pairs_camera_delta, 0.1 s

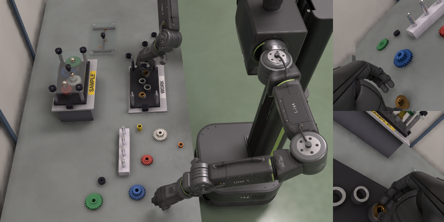R -85 -169 1520, 0 60 80, -98 -17 12, 11, tips 12 27 104, 20 51 105, 6 51 105, -9 34 55, -18 32 50. L 2 287 1189, 0 60 80, 100 -4 4, 34, tips 12 -16 105, 20 -63 106, 5 -63 106, -9 -34 55, -18 -33 50. Base. Camera 1173, 0 -60 -80

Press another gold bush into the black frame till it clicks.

R: position x=+0 y=+0 z=+0 rotation rx=+0.0 ry=-0.9 rz=-1.2 grip=-3 thumb thumb_x=+0 thumb_y=+1 thumb_z=+0 index index_x=+0 index_y=-1 index_z=+0 middle middle_x=+0 middle_y=-2 middle_z=+0 ring ring_x=+0 ring_y=+0 ring_z=+0 little little_x=+0 little_y=+0 little_z=+0 | L: position x=+0 y=+13 z=+18 rotation rx=-0.1 ry=-0.1 rz=+0.1 grip=+1 thumb thumb_x=+0 thumb_y=+0 thumb_z=+0 index index_x=+0 index_y=+0 index_z=+0 middle middle_x=+0 middle_y=+0 middle_z=+0 ring ring_x=+0 ring_y=+0 ring_z=+0 little little_x=+0 little_y=+0 little_z=+0 | base forward=+0 left=+0 turn_left=+0.0
